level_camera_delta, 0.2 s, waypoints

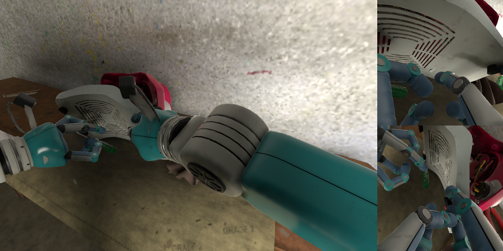R -98 190 294, -63 34 70, 78 36 52, 0, tips 0 17 109, 18 0 130, 0 21 131, -16 0 130. L -196 226 341, 65 16 75, 36 -93 -11, 6, tips 0 0 123, 19 0 91, 0 -19 91, -19 0 91. Head 26 31. Camera 327, 0 52 85, 100 0 0

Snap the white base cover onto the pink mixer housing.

R500500500t500501499i500500500m500492498r496500500 L466491497510491494501t500501500i500500500m500500501r500500500
